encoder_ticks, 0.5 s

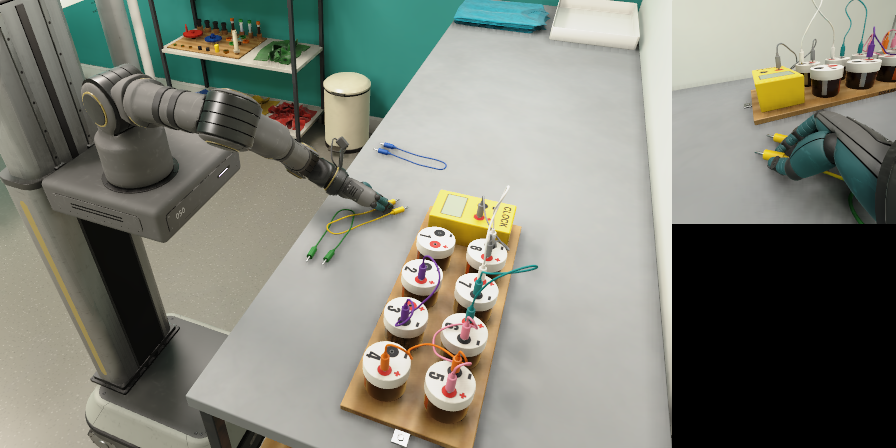R joints 14 80 49 112 15 -69 11, 502 256 10, 46 63 -63, 81 -59 1, 0, tips 14 31 104, 13 51 106, 6 37 56. Torso joints 581. Base. Camera 768 -670 730, -30 71 -63, 92 38 -1
2205,2955,2604,3325,2224,1264,2172,0,14,31,104,13,51,106,6,37,56,581,0,0,2048

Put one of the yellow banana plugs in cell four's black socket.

2231,2915,2632,3366,2261,1272,2148,0,14,38,102,14,43,104,6,38,53,581,0,0,2048
